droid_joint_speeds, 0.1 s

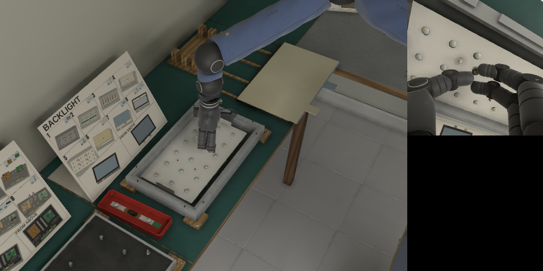R joints 91 29 -110 90 -71 1 38, 814 -146 73, -1 0 -100, -39 92 0, 0, tips 0 -14 159, 15 13 162, -15 4 157. Torso joints 754. Base. Camera 235 790 1304, 37 -57 -74, -84 -54 0

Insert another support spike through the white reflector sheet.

[0.03, -0.34, -0.03, -0.17, 0.00, 0.06, 1.15, 1.00, 0.000, 0.000, 0.000, 0.000, 0.000, 0.000, 0.000, 0.000, 0.000, -0.013, 0.000, 0.000, 0.00]
